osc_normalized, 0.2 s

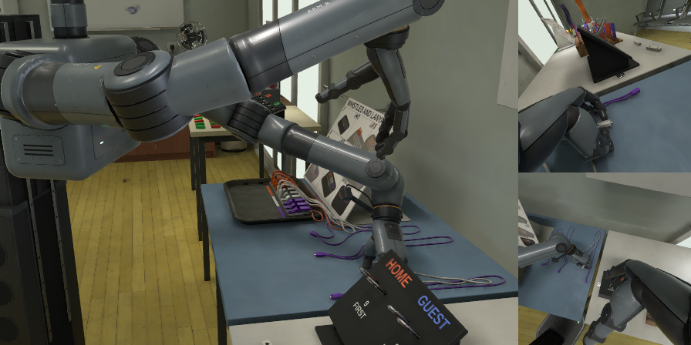R 589 -137 385, -62 24 -75, 78 15 -61, 96, tips 17 -13 122, 29 106 123, 6 107 125, -18 107 121. L 635 49 -1, -29 -9 -95, -41 91 4, 4, tips 18 -32 107, 25 -60 109, 6 -44 75, -13 -40 66. Base. Camera 597 -975 558, -18 94 -30, 98 18 -1

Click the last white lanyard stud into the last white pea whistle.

[0.000, 0.000, 0.000, 0.000, 0.000, 0.000, -1.00, 0.000, 0.000, 0.000, 0.000, 0.000, 0.000, 0.000, 0.000, 0.000, 0.000, 0.000, 0.000, 0.000, 0.000, 0.000, 0.000, 0.000, 0.000, 0.99, -0.006, -0.007, -0.005, -0.001, 0.007, -0.001, 0.000, 0.000, 0.000, 0.000, 0.000, 0.000, 0.000, 0.000, 0.000]
